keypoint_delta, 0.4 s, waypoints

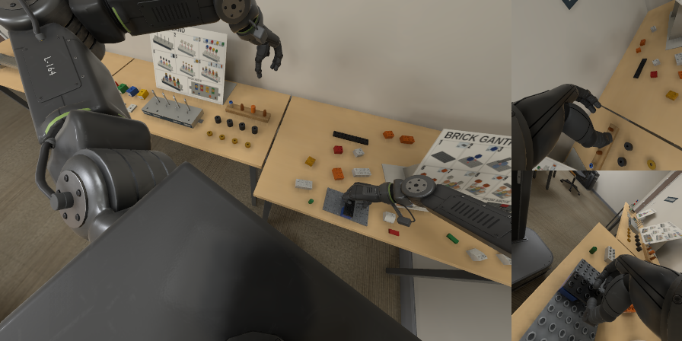R 336 593 190, 0 100 -1, -92 0 40, 12, tips 13 15 90, 16 43 91, 5 37 62, -9 34 55, -18 33 50. L 33 291 486, 0 100 0, -74 0 -67, 45, tips 12 -10 104, 20 -68 105, 5 -68 105, -8 -34 55, -18 -33 50. Base. Camera 1416, 0 88 48, 100 0 0

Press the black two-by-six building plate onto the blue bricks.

R500516499492499504506499497t502508500i500499500m500500500l500500500 L500500500497500497503500503t500500500i500500500m500500500l501500500 B500500500
